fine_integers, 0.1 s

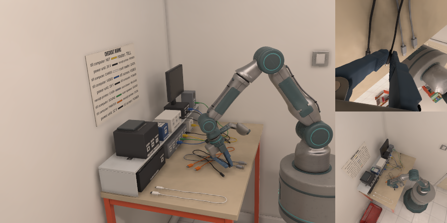R 380 168 863, -31 -28 -91, -65 -64 42, 8. Base. Camera -43 1478 1594, 46 -83 -31, -88 -46 -8
37964,16845,86279,25256,-10656,-2506,810,0,0,0

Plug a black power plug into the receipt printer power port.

39363,14830,90277,24623,-13777,-3589,779,-3,15,2
